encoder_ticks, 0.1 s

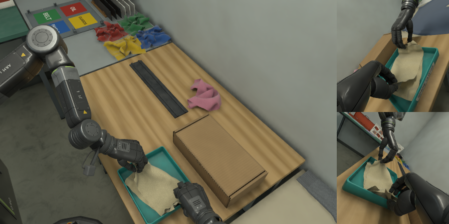R joints 47 51 -35 86 116 -73 -67, 489 -221 50, 6 40 -91, 13 90 41, 17, tips 15 33 123, 21 63 124, 4 65 124, -13 62 122, -27 64 109. L joints 113 16 -115 120 48 -57 93, 418 -56 68, 9 -5 -99, -86 51 -10, 0, tips 16 -42 123, 20 -57 126, 5 -55 125, -12 -50 122, -27 -51 109. Torso joints 258. Base. Camera 282 -465 841, 36 55 -76, 84 -54 0
2577,2628,1650,3025,3365,1214,1284,17,15,33,123,21,63,124,4,65,124,-13,62,122,-27,64,109,3328,2229,740,3409,2591,1401,3104,0,16,-42,123,20,-57,126,5,-55,125,-12,-50,122,-27,-51,109,258,0,0,2048

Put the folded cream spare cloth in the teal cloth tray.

2575,2629,1651,3024,3366,1213,1282,14,15,35,122,21,63,124,4,65,124,-13,61,122,-27,63,109,3328,2229,740,3409,2591,1401,3104,0,19,-69,109,20,-37,117,5,-47,121,-12,-50,122,-28,-52,109,258,0,0,2048
